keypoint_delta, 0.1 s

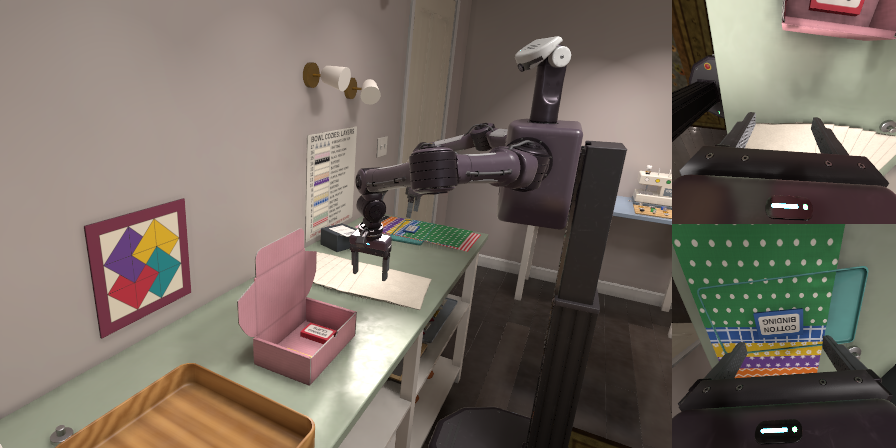R 374 597 1978, -8 100 3, -42 -1 -91, 110. L 121 554 1205, 6 99 11, -89 0 45, 81. Base. Camera 1517, 1 32 95, 100 -4 0

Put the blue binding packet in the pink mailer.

R504515503500500500500500500 L501499501 B500500500
